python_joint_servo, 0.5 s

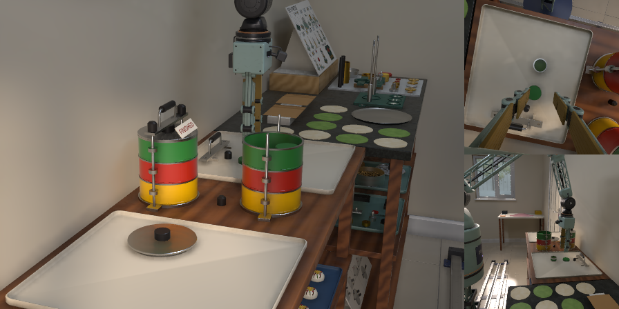R joints -8 48 113 2 20 1, 727 97 101, -1 1 -100, -9 100 1, 67. Torso joints 222. Camera 265 1656 573, 30 -90 -31, -95 -32 2
arm.servo_j([-0.133, 0.841, 1.972, 0.035, 0.341, 0.010])
arm.gripper.move(0.067)
torso.move(0.222)

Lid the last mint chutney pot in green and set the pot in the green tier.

arm.servo_j([-0.104, 0.898, 1.960, -0.003, 0.283, 0.018])
